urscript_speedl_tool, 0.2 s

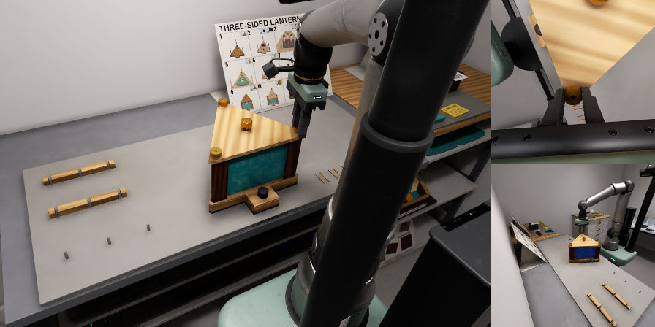R 153 468 722, 0 100 0, -27 0 96, 24. Base. Camera 660, 4 63 77, 100 -6 0

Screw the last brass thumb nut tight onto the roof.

speedl(in_tool([0.000, 0.000, 0.000, 0.00, 0.00, 2.22]), a=5)
rq_move(221)
set_base([0.000, 0.000, 0.00])
